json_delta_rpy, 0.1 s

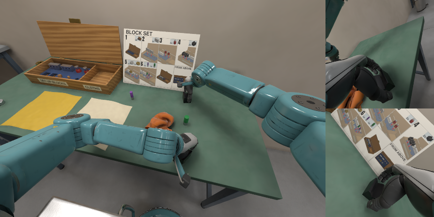R 674 -6 41, 0 0 -100, 97 23 0, 68, tips 15 5 124, 21 88 125, 5 89 125. L 353 -21 32, 0 0 -100, -82 57 0, 67, tips 15 -6 124, 21 -88 125, 4 -88 125. Base. Head 12 48. Camera 148 16 494, 66 14 -74, 21 -98 0

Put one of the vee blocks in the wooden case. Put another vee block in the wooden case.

{"right": {"position": {"x": 0.1, "y": -0.5, "z": -2.4}}, "left": {"position": {"x": -0.5, "y": 0.0, "z": -1.2}}}
